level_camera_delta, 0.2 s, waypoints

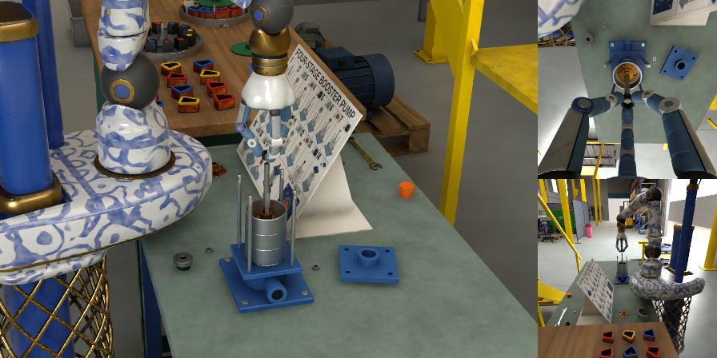R 9 681 1384, -1 100 0, 97 1 -25, 15, tips 0 -15 146, 14 8 147, -14 8 146. Base. Camera 958, 1 47 88, 100 -2 0

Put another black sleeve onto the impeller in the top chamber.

R500502500500500500485t500509496i490493495m510494494 B500500500
